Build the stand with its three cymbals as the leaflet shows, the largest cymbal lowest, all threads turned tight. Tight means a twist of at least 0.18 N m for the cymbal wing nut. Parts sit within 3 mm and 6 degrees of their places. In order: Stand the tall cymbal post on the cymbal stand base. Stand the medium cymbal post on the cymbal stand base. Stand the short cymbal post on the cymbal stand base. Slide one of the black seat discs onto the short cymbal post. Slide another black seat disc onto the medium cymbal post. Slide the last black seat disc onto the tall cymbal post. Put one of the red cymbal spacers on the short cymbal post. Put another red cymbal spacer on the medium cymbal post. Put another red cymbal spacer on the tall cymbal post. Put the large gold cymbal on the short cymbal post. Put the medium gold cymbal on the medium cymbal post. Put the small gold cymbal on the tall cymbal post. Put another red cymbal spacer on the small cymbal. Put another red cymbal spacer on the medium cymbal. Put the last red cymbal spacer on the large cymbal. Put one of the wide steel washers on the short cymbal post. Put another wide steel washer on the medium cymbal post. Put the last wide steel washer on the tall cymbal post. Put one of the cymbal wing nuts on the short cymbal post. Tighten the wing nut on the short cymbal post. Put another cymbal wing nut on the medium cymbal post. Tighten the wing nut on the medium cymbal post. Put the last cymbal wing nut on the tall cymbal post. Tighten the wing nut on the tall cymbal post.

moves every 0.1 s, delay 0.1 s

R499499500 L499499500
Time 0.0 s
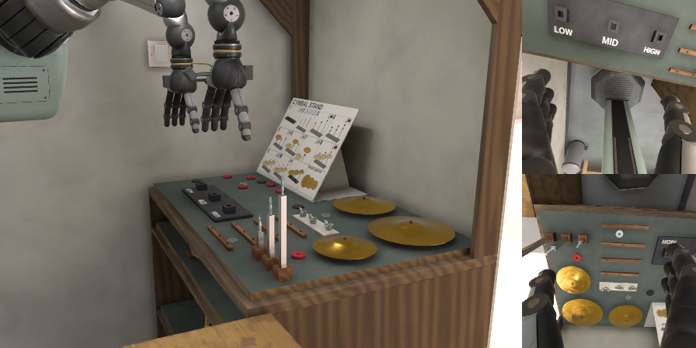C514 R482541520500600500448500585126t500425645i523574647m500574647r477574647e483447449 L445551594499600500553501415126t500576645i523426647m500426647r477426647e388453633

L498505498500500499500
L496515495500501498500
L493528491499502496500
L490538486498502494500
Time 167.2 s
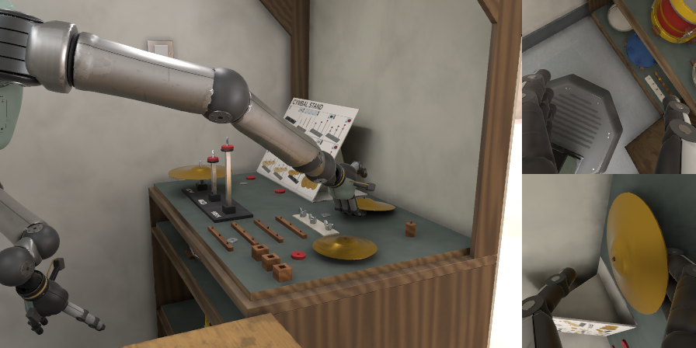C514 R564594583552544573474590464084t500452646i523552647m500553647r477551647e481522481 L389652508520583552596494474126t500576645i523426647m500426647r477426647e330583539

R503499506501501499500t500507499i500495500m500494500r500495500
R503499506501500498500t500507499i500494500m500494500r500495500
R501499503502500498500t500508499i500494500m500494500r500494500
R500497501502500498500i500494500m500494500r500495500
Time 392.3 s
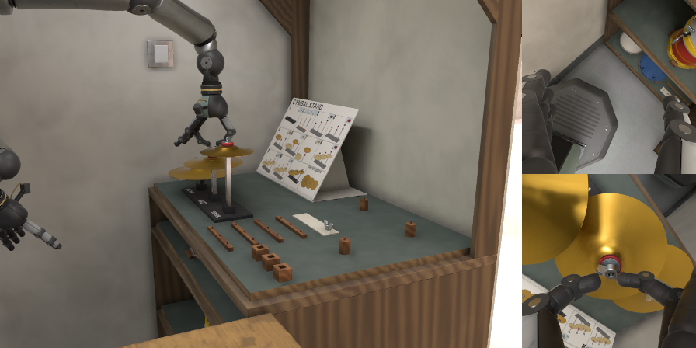C514 R464567604500600500412500548016t500482629i523601630m500516631r477601631e432472541 L350622557528583548590494458126t500576645i523426647m500426647r477426647e296553596

R498499500500560499500
R498499500500559499500t500501500
R498499499500558500500e500506504
R499499500500558500500m500498500e498501504
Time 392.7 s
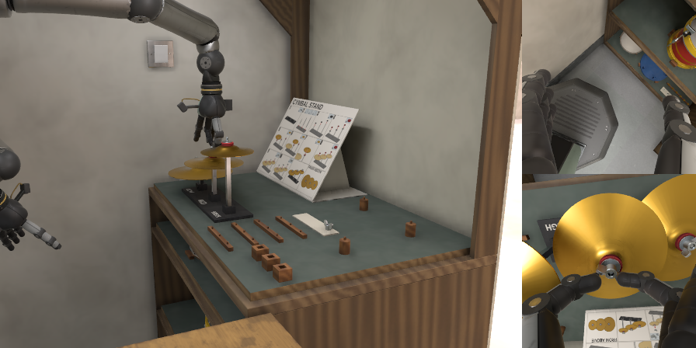C514 R463567604500600500482500598016t500483629i523602630m500516631r477601631e432474541 L350622557528583548590494458126t500576645i523426647m500426647r477426647e296553596

R499499500500557499500e499500504
R498499500500557499500t500501500e499501503
R498499499500558499500
R498499499500553499500e499501502
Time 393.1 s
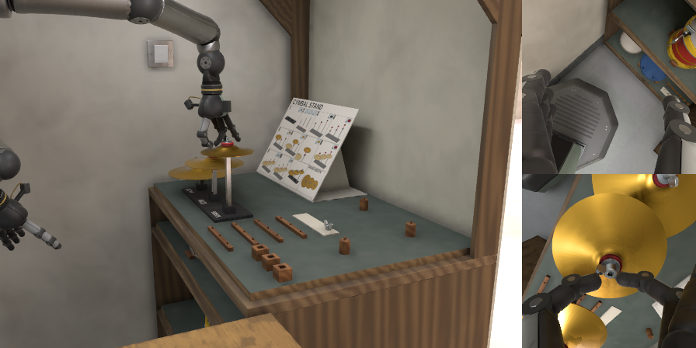C514 R464567604500600500563500578015t500483629i523602630m500516631r477601631e432475541 L350622557528583548591494458126t500576645i523426647m500426647r477426647e296553596

R498499499500534500500
R498499500500512500500m500499499
R498499500
hold
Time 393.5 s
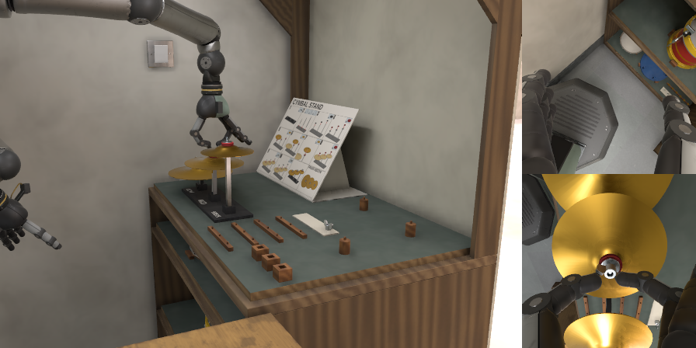C514 R464567604500600500588500547015t500483629i523602630m500515631r477601631e432475541 L350622557528583548590494458126t500576645i523426647m500426647r477426647e296553596

hold
R498496500501475500500e501486502
R498492500501450500500
R499490499500441500500
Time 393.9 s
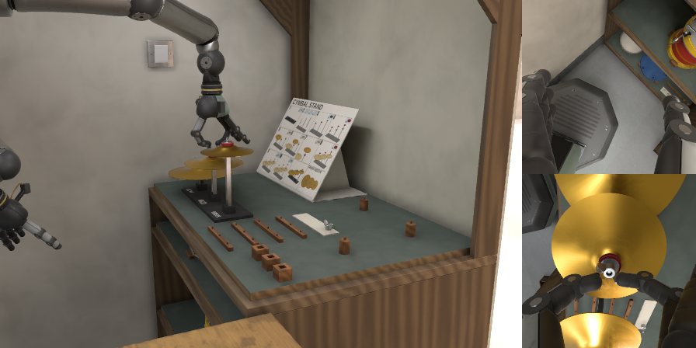C514 R464566604500600500566500575014t500483629i523602630m500515630r477601631e432470541 L350622557528583548591494458126t500576645i523426647m500426647r477426647e296553596

R498493500500441500500t500499500m500501500
R498495500500441500500
R498498500500442501500
R499498500499442501500
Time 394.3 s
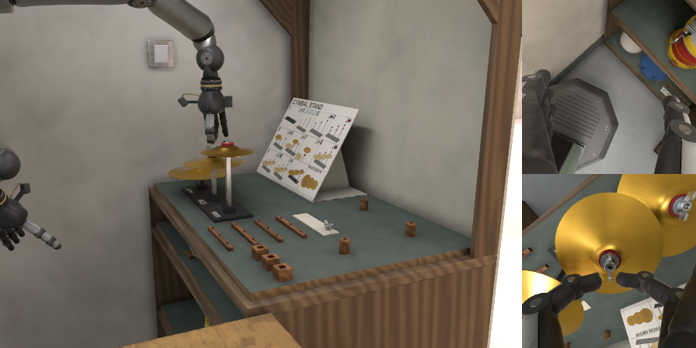C514 R463564604500600500485500599015t500483629i523602630m500516630r477601631e431465542 L350622557528583548591494458126t500576645i523426647m500426647r477426647e296553596

R499498500500440500500
R498498500500439500500e495485507
R498499499500441500500
R498499500500442500500
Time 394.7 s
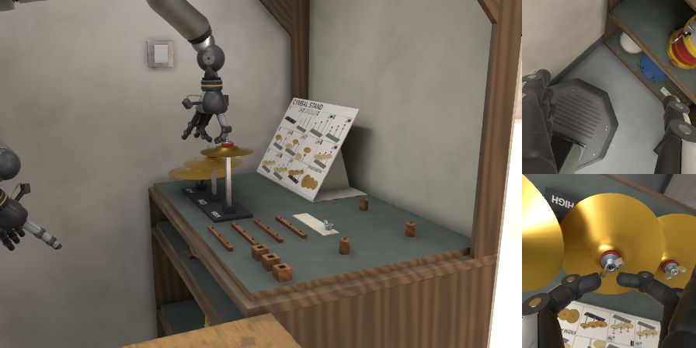C514 R464564604500600500413500550016t500482629i523602630m500516630r477601631e430459544 L350622557528583548590494458126t500576645i523426647m500426647r477426647e296553596

R498499500500442500500e498498504
R499499500500443500500e500502501
R499500499500443501500e500503501
R499502500500446500500e500507502
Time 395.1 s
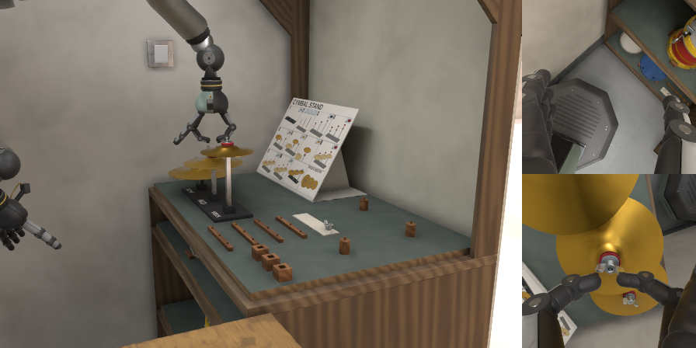C514 R464564604500600500406500467016t500482629i523602630m500516630r477601631e429458544 L350622557528583548591494458126t500576645i523426647m500426647r477426647e296553596

R498505500500452500500e502513500
R498507500500481500500e502515500
R498505500500518500500e501515501
R498502500500544499500
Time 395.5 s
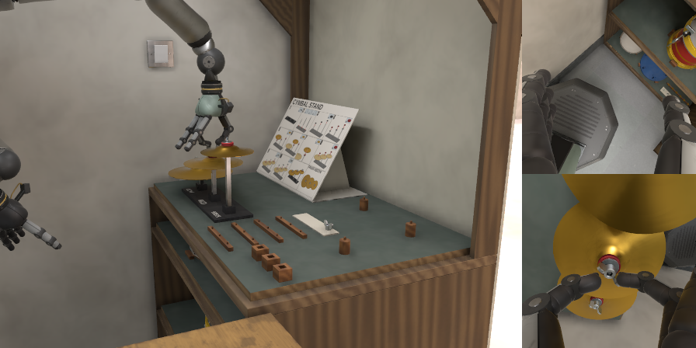C514 R464567604500600500418500442016t500482629i523602630m500516630r477601631e430463543 L350622557528583548590494458126t500576645i523426647m500426647r477426647e296553596

R499500499500556499500
R499500499500560500500
R498499500500561500500
R498499500500560499500t500501499
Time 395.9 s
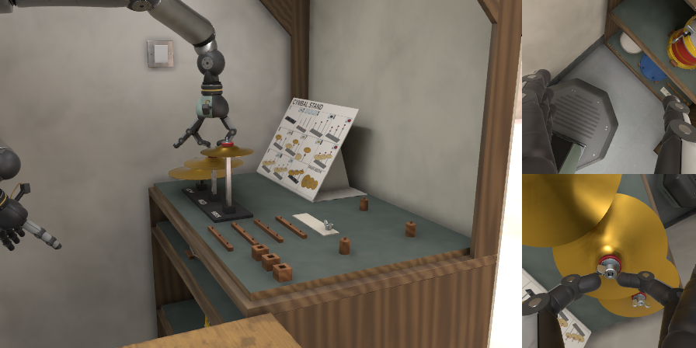C514 R464567604500600500403500525016t500482629i523602630m500516630r477601631e431469542 L350622557528583548590494458126t500576645i523426647m500426647r477426647e297552596

R498499499500560499500m500499500
R498499499500561500500
R498499499500561500500
R498499500500560499500e499506503
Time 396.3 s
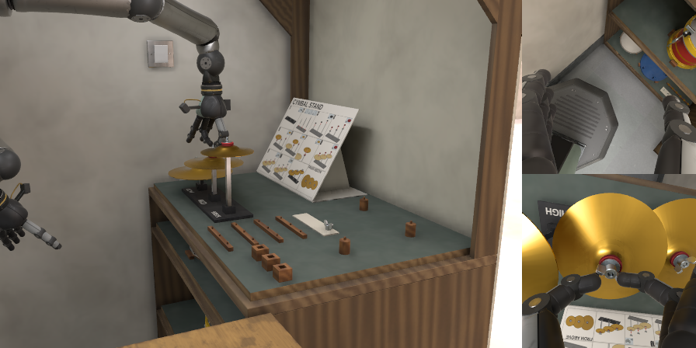C514 R464567604500600500459500591016t500482629i523602630m500516631r477601631e432475540 L350622557528583548590494458126t500576645i523426647m500426647r477426647e297552596

R498499500500558499500e499501503
R499498500500557500500t500501500m500498500e499499506
R499499500500557500500
R498499500500557499500e499501503
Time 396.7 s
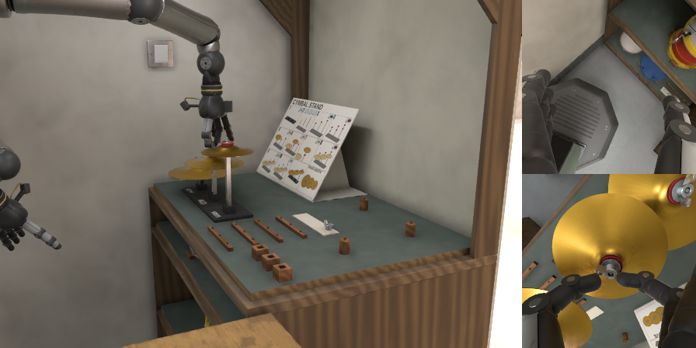C514 R464567604500600500543500590016t500482629i523602630m500516631r477601631e432475541 L350622557528583548591494458126t500576645i523426647m500426647r477426647e296553596

R498499499500557499500t500502500e499498502
R498498500500546499500
R498499500500524500500
hold
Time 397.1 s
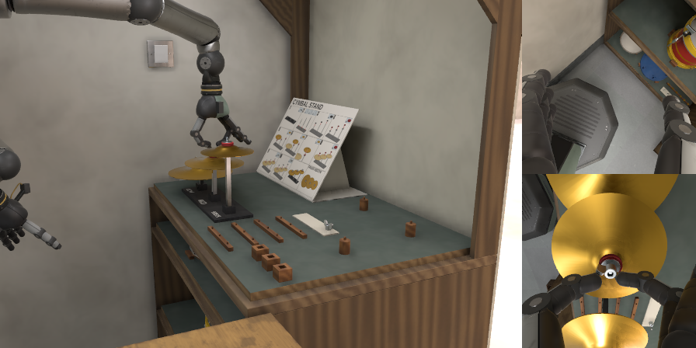C514 R464567604500600500588500547015t500483629i523602630m500516631r477601631e432475541 L350622557528583548590494458126t500576645i523426647m500426647r477426647e296553596

hold
R498495500500475500500t500501499e499485504
R498492500500450500500m500498499e499477504
R499491499500440500500t500500499m500500499e500481503
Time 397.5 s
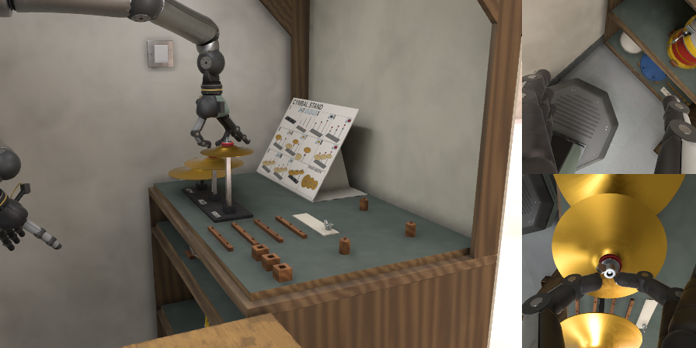C514 R464565604500600500566500575013t500484629i523602630m500515631r477601631e432470542 L350622557528583548591494458126t500576645i523426647m500426647r477426647e296553596

R498493499500441501500t500499500m500501500
R499495500500442501500
R499497500500442500500
R498499500500441500500
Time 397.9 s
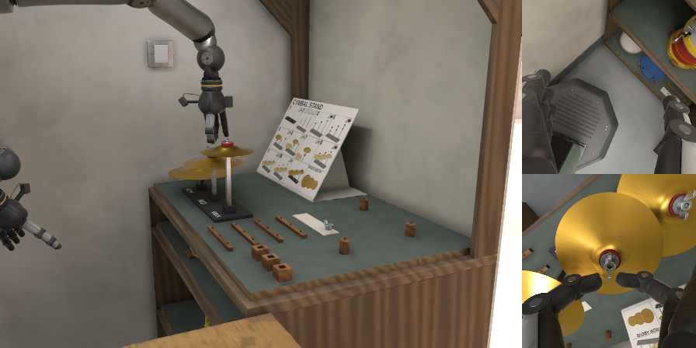C514 R464564604500600500485500599014t500483629i523602630m500515630r477601631e431465542 L350622557528583548590494458126t500576645i523426647m500426647r477426647e296553596

R498499500500440501500
R498499500500440500500e496487506
R499498500500441500500
R498498499500441500500
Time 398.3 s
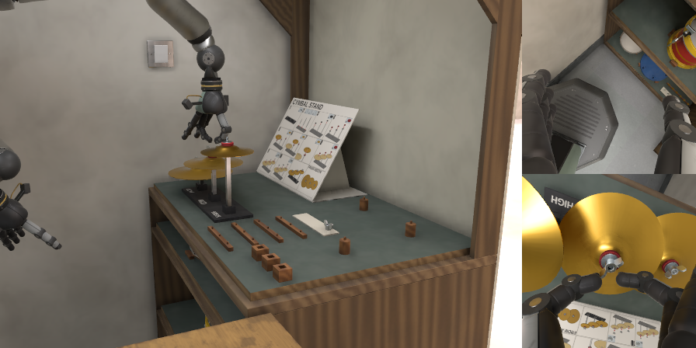C514 R464564604500600500413500550014t500483629i523602630m500515631r477601631e430459544 L350622557528583548591494458126t500576645i523426647m500426647r477426647e296553596

R498499500500442500500e498500504
R499499500500443500500e500504501
R499500499500443501500e500504501
R499502499500446500500e500504501
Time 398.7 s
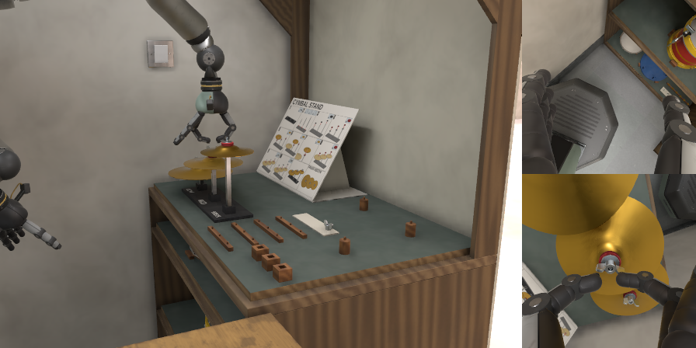C514 R464564604500600500406500467014t500483629i523602630m500515631r477601631e430458544 L350622557528583548590494458126t500576645i523426647m500426647r477426647e296553596

R498506500500452500500e500512503
R498507500500480500500e502515500
R498505500500518500500
R498502500500544499500
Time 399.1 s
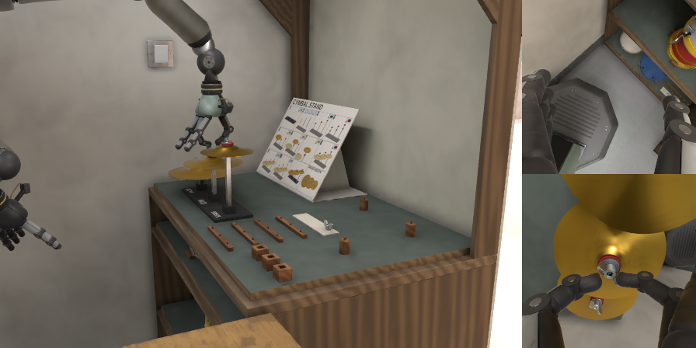C514 R464567604500600500418500443014t500483629i523602630m500515631r477601631e430463543 L350622557528583548590494458126t500576645i523426647m500426647r477426647e296553596

R498500499500556499500
R499499499500559499500
R498499499500560500500
R498499500500561500500
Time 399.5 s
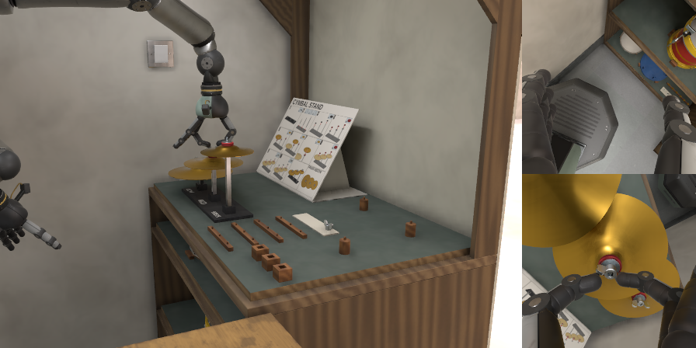C514 R464567604500600500403500525015t500483629i523602630m500516631r477601631e432469541 L350622557528583548590494458126t500576645i523426647m500426647r477426647e296553596

R498499500500560500500
R499499500500560499500
R499499499500559499500e499509502
R498499499500560500500 Le502498501
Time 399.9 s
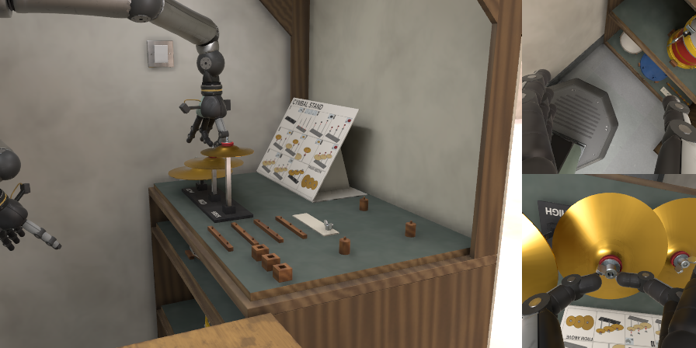C514 R464567604500600500459500591016t500483629i523602630m500516631r477601631e432474541 L350622557528583548590494458126t500576645i523426647m500426647r477426647e297552596

R498499500500558500500e499503505
R498499500500557499500m500499499e499499503
R498498501500558499500
R498499499500557500500e499501504
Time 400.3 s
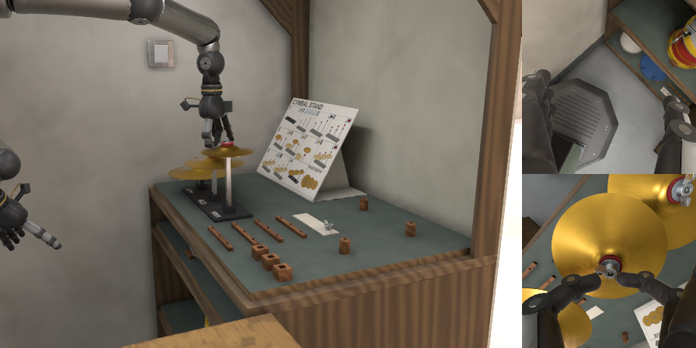C514 R464567604500600500543500591016t500482629i523602630m500516631r477601631e432475541 L350622557528583548591494458126t500576645i523426647m500426647r477426647e296553596

R498499499500558500500t500501500m500498499
R499498500500547499500m500498500e499498504
R498499500500525499500
hold
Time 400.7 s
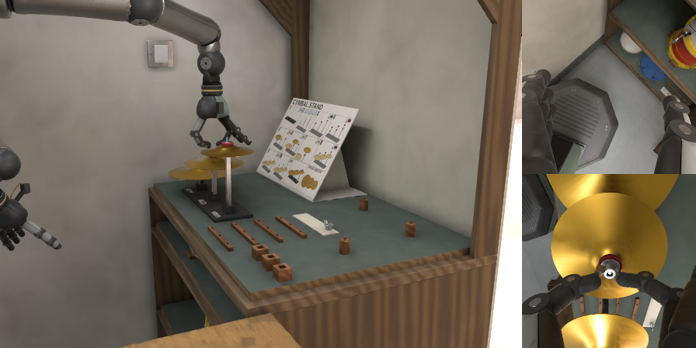C514 R464567604500600500588500547016t500482629i523602630m500516631r477601631e432474541 L350622557528583548590494458126t500576645i523426647m500426647r477426647e296553596

R498499499
hold
R499497500500488500500e498494503
R498494500500465500500e500485504
